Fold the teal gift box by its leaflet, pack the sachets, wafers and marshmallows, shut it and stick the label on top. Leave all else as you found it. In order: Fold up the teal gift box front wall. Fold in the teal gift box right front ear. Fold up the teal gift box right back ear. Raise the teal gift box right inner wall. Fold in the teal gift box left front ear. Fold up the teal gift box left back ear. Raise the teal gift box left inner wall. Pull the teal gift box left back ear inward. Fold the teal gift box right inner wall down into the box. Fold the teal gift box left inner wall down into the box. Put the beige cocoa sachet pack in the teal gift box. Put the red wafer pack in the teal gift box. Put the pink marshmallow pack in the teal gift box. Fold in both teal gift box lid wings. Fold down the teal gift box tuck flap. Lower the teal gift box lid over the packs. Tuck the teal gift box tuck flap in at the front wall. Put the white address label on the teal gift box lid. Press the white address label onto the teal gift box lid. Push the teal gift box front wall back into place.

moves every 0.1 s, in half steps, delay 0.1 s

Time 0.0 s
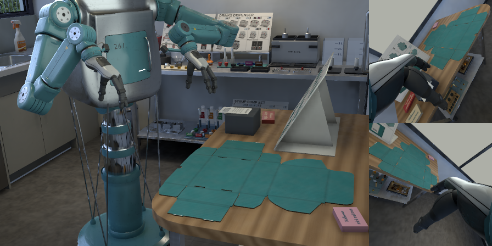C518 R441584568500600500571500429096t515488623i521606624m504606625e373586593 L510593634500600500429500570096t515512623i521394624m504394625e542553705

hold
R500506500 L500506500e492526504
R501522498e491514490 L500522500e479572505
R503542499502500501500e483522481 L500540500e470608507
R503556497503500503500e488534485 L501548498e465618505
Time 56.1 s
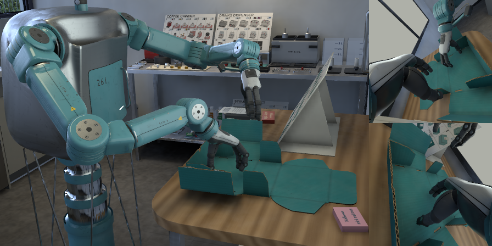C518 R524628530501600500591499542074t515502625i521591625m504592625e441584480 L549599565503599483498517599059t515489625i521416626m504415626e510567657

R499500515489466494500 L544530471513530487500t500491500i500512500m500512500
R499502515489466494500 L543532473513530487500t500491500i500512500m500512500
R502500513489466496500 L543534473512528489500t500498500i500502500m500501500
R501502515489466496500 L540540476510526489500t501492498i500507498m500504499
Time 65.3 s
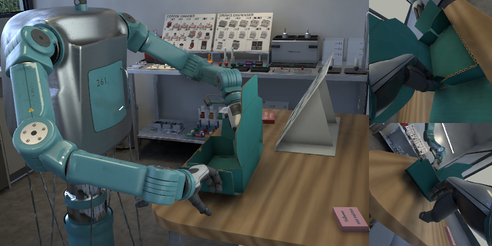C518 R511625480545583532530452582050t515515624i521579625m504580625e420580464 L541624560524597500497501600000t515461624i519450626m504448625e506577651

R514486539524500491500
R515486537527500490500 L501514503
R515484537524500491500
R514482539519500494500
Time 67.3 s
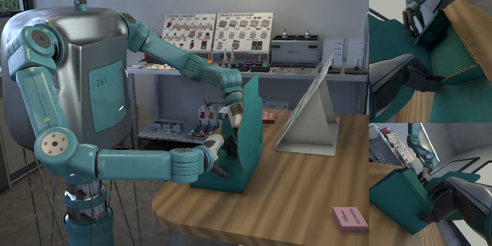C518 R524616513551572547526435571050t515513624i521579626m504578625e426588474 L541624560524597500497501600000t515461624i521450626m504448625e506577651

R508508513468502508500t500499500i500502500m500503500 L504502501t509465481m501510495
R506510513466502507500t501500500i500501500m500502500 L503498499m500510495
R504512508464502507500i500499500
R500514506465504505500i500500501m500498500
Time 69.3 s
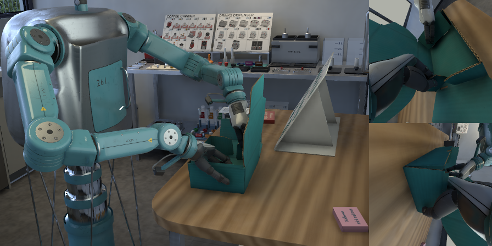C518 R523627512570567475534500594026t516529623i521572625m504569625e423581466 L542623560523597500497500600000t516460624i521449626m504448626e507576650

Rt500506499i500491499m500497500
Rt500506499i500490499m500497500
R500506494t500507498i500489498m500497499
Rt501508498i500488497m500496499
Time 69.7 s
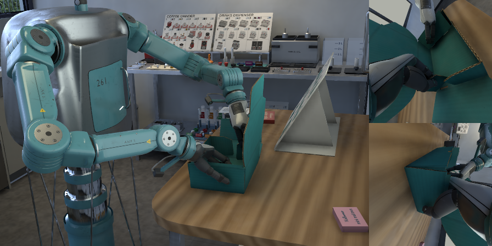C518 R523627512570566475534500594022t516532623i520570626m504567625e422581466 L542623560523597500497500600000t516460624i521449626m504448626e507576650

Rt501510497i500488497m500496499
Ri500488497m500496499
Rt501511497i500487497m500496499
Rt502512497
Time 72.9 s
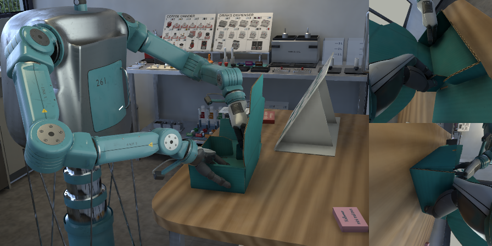C518 R523630512567569474536500593007t512535623i520555622m504559623e423582467 L541623560523597500497500600000t516460624i521449626m504448626e507577650

hold
hold
hold
hold
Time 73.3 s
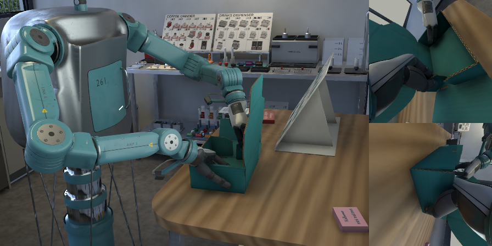C518 R523631512567569474536500593008t512535623i520555622m504559623e423582467 L541623560523597500497500600000t516460624i521449626m504448626e507577650

Lt507467483i498524488m501511494
hold
R501530496498498493500t503507498 Lt504477490i499516493m501507496
R503520497499498497500t501502500i500499500 L504500499t501495498i500504498m500502499
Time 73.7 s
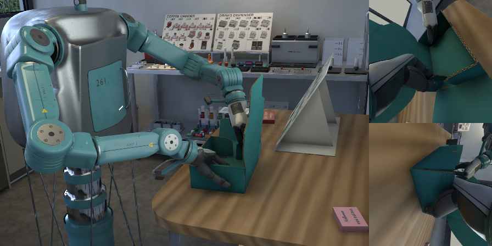C518 R523631512567569474536500593008t512535623i520555622m504559623e423582467 L541623560523597500497500600000t516460624i521449626m504448626e507577650

R503510499501498498500t500499500i500501500m500501500 L504496499t500501500i501500500m500499500
R504508499499498496500t500498500i500502500m500502500 L506492500t501501500i502499500
Rt500498500i500503500m500503500 L499482502t500501500i500498500m500498500
Rt500498500i500503500m500503500 L489464509t500501500i500498500m500498500
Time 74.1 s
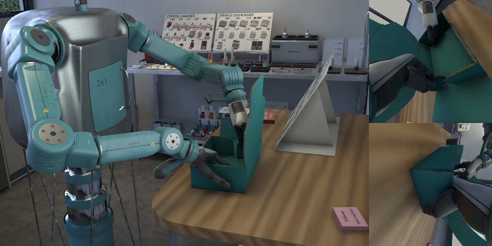C518 R523631512566571474536501593011t511532623i520557622m504560623e424582467 L542622560523597501497500600001t516463624i520447626m504446626e507576650

R501506498t501492500i500509501m500508501 L480448516t500503499i500496499m500497499
R501502498t503491500i500510502m500508501 L477438524500504500500t500509500i500489500m500489500
R496494499501500498500t503495501i500507503m500505502 L480438527501512498500t500514500i500484500m500485499
R486472504502502505500t502495501i501507502m500505501 L493446532499524496500t500517500i501482500m500483499
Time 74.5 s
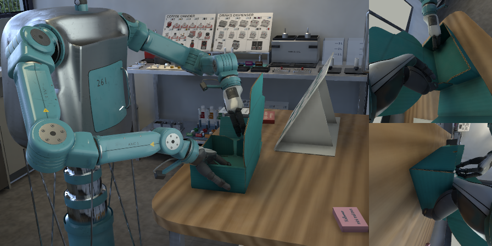C518 R524630512566570474536501593027t513525623i520566624m504568624e424582467 L538610564524597500500500600014t516469624i520440625m504439626e508573655

R478448509506504513500t501496501i501506501m500505501 L505452535500532494500t500516501i501483500m500485500
R477432511510506520500t501496500i500506500m500505500 L512460540500534494500t500510500
R480430514513506524500t501497500 L518468546497532497500
R492436525514506528500i500502500 L528480567492524504500t500501500m500498500
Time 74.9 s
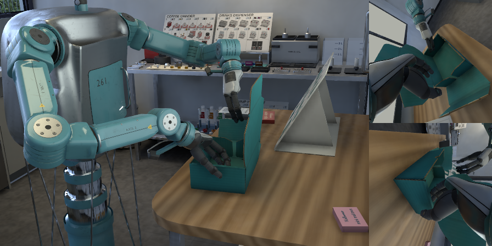C518 R519619514557578476539500592038t515520624i521573625m504574625e423578464 L539600572528596493522500597049t515485624i521421626m504422625e508566662

R504450537514508532500 L538490585490516509500
R522474554514508532500 L543502595489508513500
R530502561515508531500 L544512593490504518500
R525536549512506525500 L541522588488502517500
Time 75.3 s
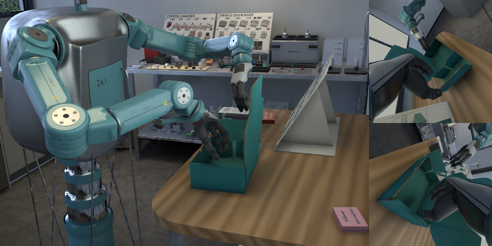C518 R520611523537591483544499590040t515519624i521574625m504574625e434573466 L546598590520597483532510594050t515486625i521420626m504421625e504563673

R517562529510506520500 L534532573486500516500
R508578513507504515500 L522550541483500513500
R502576505505502510500 L511566510480500510500
R500560500 L506574494480500508500e495536479
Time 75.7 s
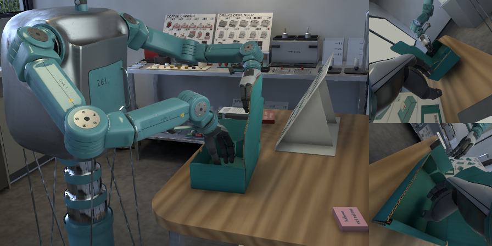C518 R523625529522597488547500588040t515519624i521574625m504574625e442577475 L552607602509595471531525592050t515486625i521420626m504421625e501566676

R500542500 L504572489481500506500
R500534500 L504570489481500506500
R500528500 L501562490484500505500
L503536492
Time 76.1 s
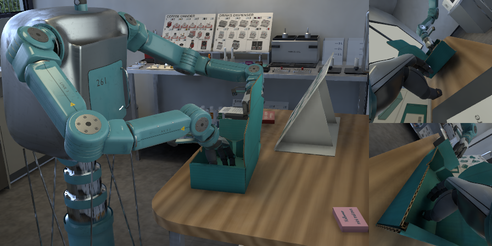C518 R523632530522597489547499588039t515519624i521572625m504574625e441581477 L553622599503590457529540587050t515486625i521420626m504421625e500574670

R498526495i500504501
L503502499500500500500
Ri500505501
hold
Ri501506502 L502500494
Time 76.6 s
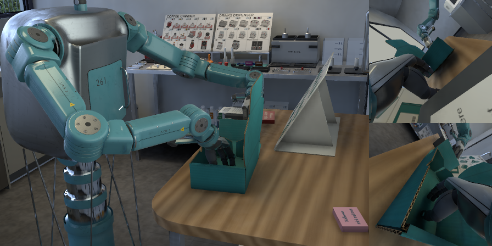C518 R523632530523597490547498588039t514519624i521571624m504574625e441581477 L553624599503589455529543586050t515486625i521420626m504421625e499577668

Rt501501501i501507502 L495494479500498500500
L487488464500496500500
Ri501508502 L485484459
Ri501509502 L487480457
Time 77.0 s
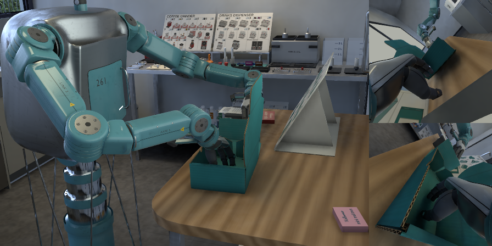C518 R523632530523597490547498588039t515519625i521571625m504574625e441581477 L551623595504589455528542586050t515486625i521420626m504421625e499578668

Rt501500500 L489480458496500501500
Ri501510502 L490480461491498501500
L490480461487498500500e496506499
Ri501511501 L489482458484498499500e495508496
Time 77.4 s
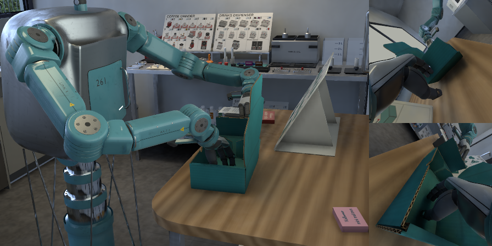C518 R523632530523597490547498588038t515520625i521571625m504574625e441581477 L548618586504588452527545585050t515486625i521421626m504421625e498578668

L489488458481496500500
Rt502500500i502512501 L487494457478496501500
L489498458477496500500
Ri502512501 L490506456477494500500
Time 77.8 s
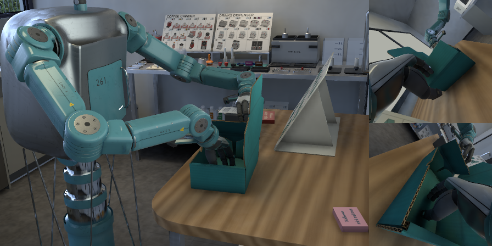C518 R523632529523597490547498588038t515520625i521572625m504574625e441581477 L545615577506580441525556579050t515486625i521422625m504421625e497582666

Rt501499500i501513501 L494516458474492502500
L494518458477494500500i500498500
L492508455492496497500
Rt501498500i501513501 L493498459506498496500
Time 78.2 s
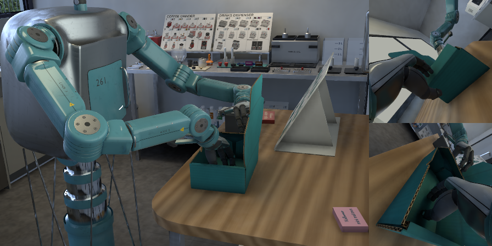C518 R523632529523597490547498588038t515520624i521573625m504574625e441581477 L543616567508568428522570568050t515486625i521420626m504421625e492590660

Ri501514501 L495496477507500498500
L501500492
L503502499i500501500
hold
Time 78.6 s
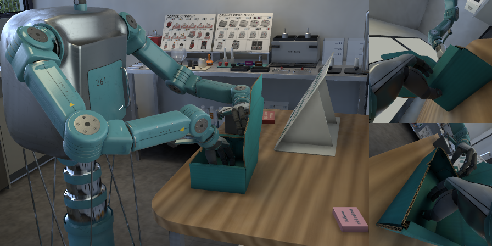C518 R523632529523597490547498588038t515520624i521573625m504574625e441581477 L541615562510570430522567570051t515486625i521419625m504421625e493590658

Rt501497500i501515501
Ri501515502
L503504499
Rt501497501 Li500501500
Ri501516502 L503504499
Ri501516501 L502504501i500502500
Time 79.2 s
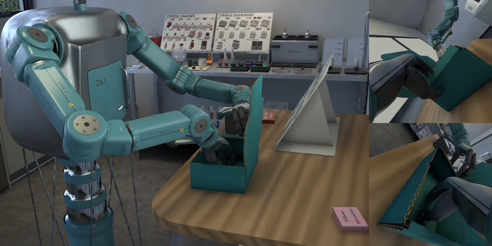C518 R523632529523597490547498588040t516518624i521573625m504574625e441581477 L541615562510570430522567570051t515486625i521420625m504421625e493590658

hold
Rt500499500
Ri501517501
L503504497508500496500t500501500i500500499m500499500
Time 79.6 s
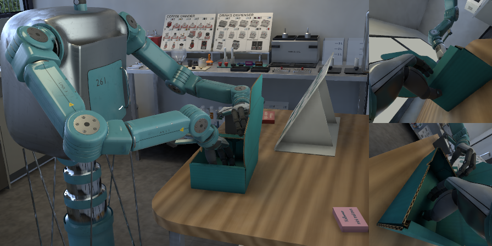C518 R523632529523597490547498588040t516518624i521573625m504574625e441581477 L541616562510570430522567570050t515486625i521421625m504421625e493590658

Rt499500500 L501508492520500492500e519476513
L500510487530498487500t500502500i500498500m500498500
Ri501518500 L500510487532496486500t500501500
L499512489531496485500t500499500i500500501m500501500
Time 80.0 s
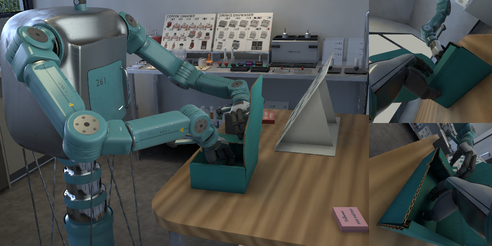C518 R523632529523597490547498588040t515519624i521573626m504574625e441581477 L541617561516580442526554580053t515487625i521420625m504419625e496586660

L498514493529496483500i500502500
L499516496530498481500t500499500i500501500m500501500
Rt500503500i501503501 L499516496528498480500t500493500i500504500m500501500
Rt500508499i500495500m500498500 L501518496528496480500t500493499
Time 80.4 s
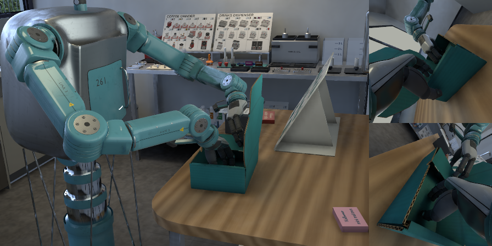C518 R523632529523597490548498588042t515519624i521578625m504574625e441581477 L541620560529587461530531590051t515486625i521420625m504420625e501579661

Rt501513498i500491499m500496499 L501520498527496478500t500493499i500504500m500503500
Rt501514497i500491499m500496499 L500518500523498476500t500495499i500504499m500504499
Rt501507499 L501516503517498476500t500496500i500505500
Rt500499500i501496500m500501500 L502516505512498479500t500496500m500503500
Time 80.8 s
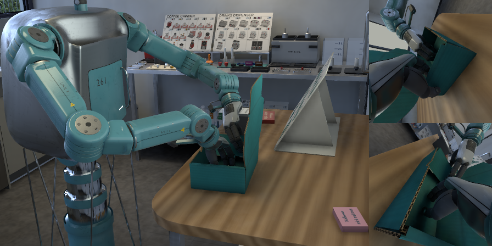C518 R523632530523597491547497588027t516530622i520573624m504571624e441581478 L541623561544587477531509595040t515479624i521425625m504424625e504576660

Rt499488502i501502501m500504501 L503516510507498481500m500502500
L504514512501500484500t500496499i500503499m500503500
Rt500489502i502502502 L504512514500500483500i500504500m500503500
Rt500490502 L503510510500500483500t500497500m500503500
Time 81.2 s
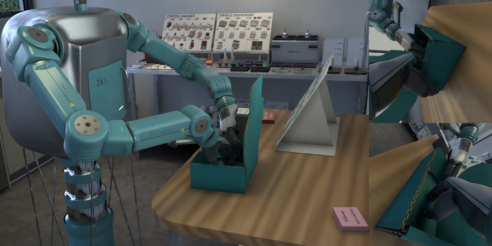C518 R523632530523597491547497588034t515525623i520574625m504574625e441581478 L541625563556580480531502595033t515475623i521426625m504427625e502578661

Rt501491501 L502510505498500482500t500498500i500505500
Rt501493501 L503512503496500482500t500496500i500507499m500502500
L503514503494498481500t500495499i500508498m500503499
L503512503495498484500t500494499i500509499m500503500
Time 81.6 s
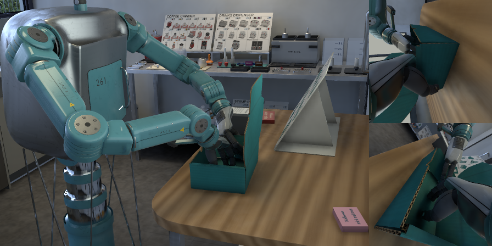C518 R523632530523597491547497588042t514518625i521574626m504574625e441581477 L541626563567571478531501595028t515471623i520427625m504429625e498581664

Rt502496500 L505510504499500491500t500495499i500509499m500503500
Rt502497500 Lt501495499i501510499m500503500
Lt501494499i501510498m500504499
Lt501493498i500511497m500504499
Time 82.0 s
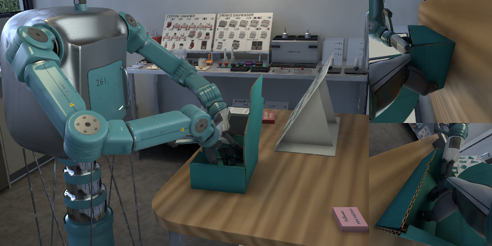C518 R523632530523597490547497588043t515517624i521574626m504574625e441581477 L541627563571567476531501595020t516467622i521430625m504433625e495584665

Rt502499500 Lt501492498i500512497m500504499
Lt501491497i500512497
Rt502500500 Lt501490497i500513497m500504499
Ri501501500 Lt501489497
